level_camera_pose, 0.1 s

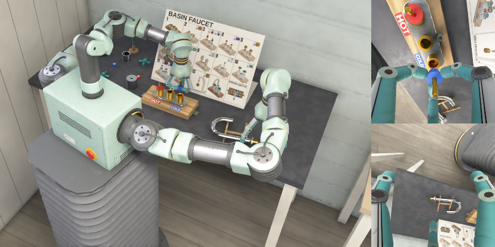R 309 1098 1059, 0 100 0, -80 0 60, 142, tips 0 -82 147, 71 41 147, -71 41 147. L 19 1250 1467, 0 100 0, 25 0 97, 24, tips 0 22 132, 16 -9 132, -17 -9 132. Base. Camera 2205, 2 71 71, 100 -3 0
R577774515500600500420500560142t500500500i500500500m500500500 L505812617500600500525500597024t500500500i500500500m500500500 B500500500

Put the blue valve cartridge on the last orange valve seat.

L505813617500600500525500597009t500496498i494503496m507503496
